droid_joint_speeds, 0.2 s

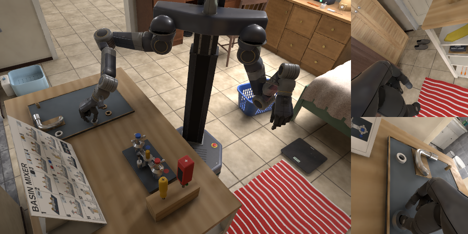R joints 87 83 -104 103 43 -82 99, 397 -506 863, 0 0 -100, 26 -97 0, 6, tips 15 32 124, 15 61 125, 6 44 75, -10 40 66, -22 39 60. L joints 80 32 -38 130 47 -113 -5, 345 350 956, 0 0 -100, -100 0 0, 18, tips 15 -24 125, 15 -69 125, 6 -44 74, -10 -40 66, -22 -39 59. Torso joints 538. Base. Camera 1145 0 1693, -71 -8 -70, -16 99 4

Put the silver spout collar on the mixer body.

[0.00, 0.01, 0.02, 0.01, 0.02, -0.02, -0.01, 0.95, 0.000, 0.011, -0.001, 0.001, -0.012, -0.001, 0.000, 0.000, 0.000, 0.000, 0.000, 0.000, 0.000, 0.000, 0.000, 0.00, 0.00, 0.00, 0.00, 0.00, 0.00, 0.00, 0.82, 0.000, 0.000, 0.000, 0.000, 0.000, 0.000, 0.000, 0.000, 0.000, 0.000, 0.000, 0.000, 0.000, 0.000, 0.000, 0.000, 0.000, 0.000, 0.00]
